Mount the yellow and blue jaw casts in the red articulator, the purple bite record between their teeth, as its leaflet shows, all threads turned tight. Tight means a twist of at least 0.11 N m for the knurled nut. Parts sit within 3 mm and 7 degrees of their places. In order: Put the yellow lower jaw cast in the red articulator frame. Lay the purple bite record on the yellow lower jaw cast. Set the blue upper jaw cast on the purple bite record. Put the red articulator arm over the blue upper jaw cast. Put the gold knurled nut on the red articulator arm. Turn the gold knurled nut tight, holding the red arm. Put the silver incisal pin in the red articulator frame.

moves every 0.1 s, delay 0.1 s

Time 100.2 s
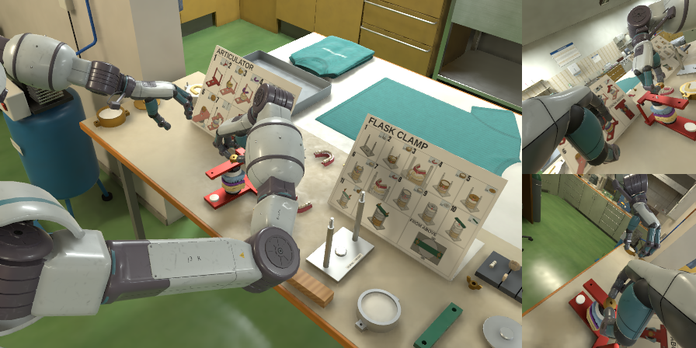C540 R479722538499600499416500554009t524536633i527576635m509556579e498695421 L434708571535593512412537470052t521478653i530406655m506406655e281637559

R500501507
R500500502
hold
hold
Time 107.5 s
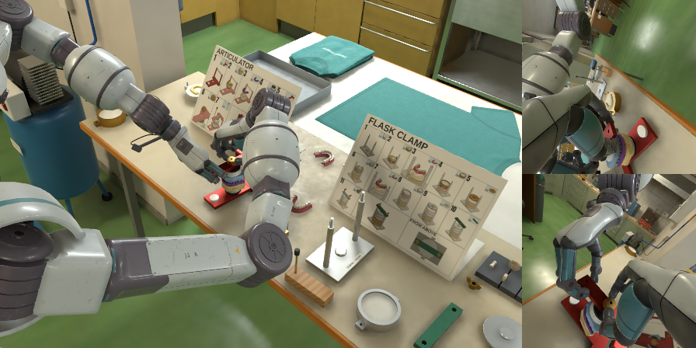C540 R477728542498600501414498552012t525535633i527578635m509556581e495698424 L463728530546581537438500578027t521467653i530420655m506420654e330630569

Rt488501500i511498500m500500503
Rt486504500i512495500
Rt490505500i508495500m500500502
Rt497506500i502494500
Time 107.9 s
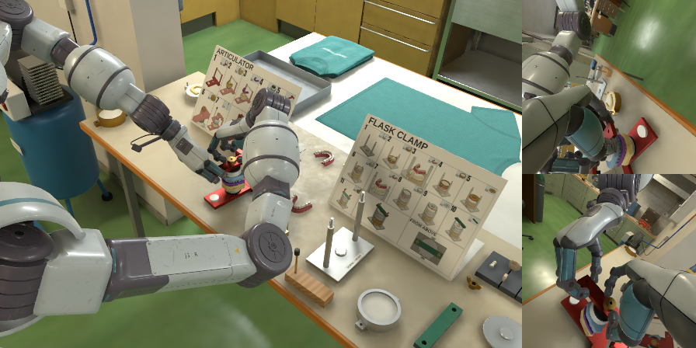C540 R477728542498600501414498552010t511536634i539576636m509556584e495698424 L463728530546581537438500578027t521467653i530420655m506420654e330630569

Rt503507499i498493498
Rt505508499i495492498m500500501
Rt505505499i496495498
Rt505503499m500500501
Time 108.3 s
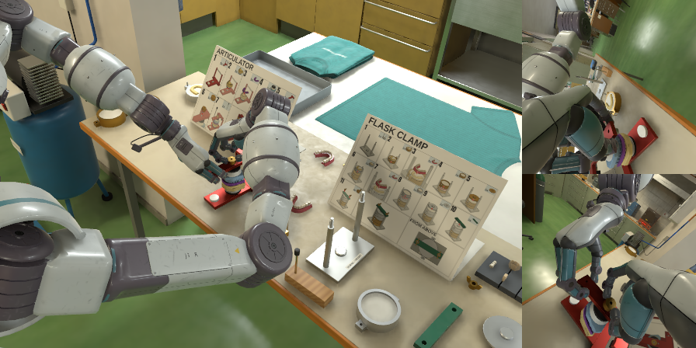C540 R477728542498600501414498552002t511541634i539571635m508556586e495698424 L463728530546581537438500578027t521467653i530420655m506420654e330630569

Rt506502499i496497498m500500501
Rt507502499i495497498
Rt508502498i494498497
Rt508503498i493497497
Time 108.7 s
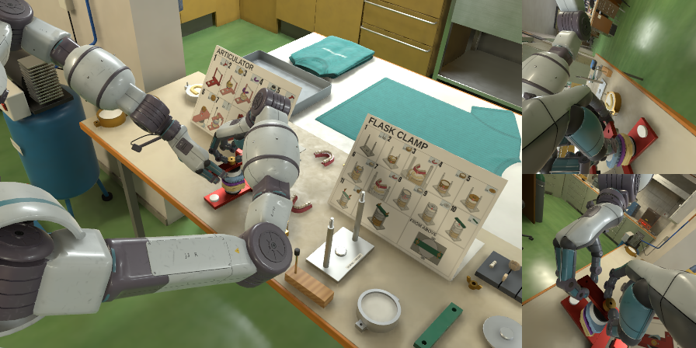C540 R477728542498600501414498552005t515539634i536573636m508556587e495698424 L463728530546581537438500578027t521467653i530420655m506420654e330630569

Rt508503498i494497497
Rt508504498i495496498
hold
Rt503499500i498501500m500500501
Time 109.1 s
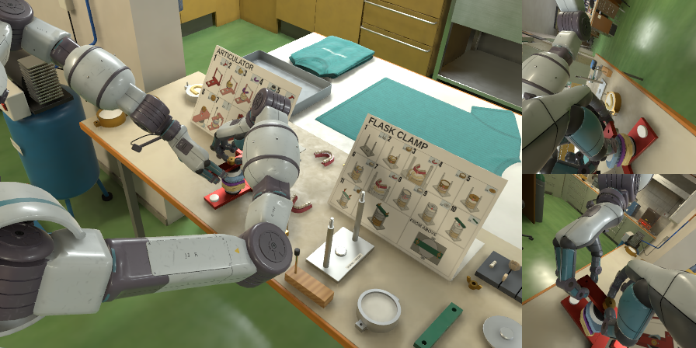C540 R477728542498600501414498552009t523536634i528575636m508556587e495698424 L464728530546581537438500578027t521467653i530420655m506419654e330630569

Rt501498500i499504500
Rt500497499i500504499
Rt496498499i504503499
Rt490500500i509499500
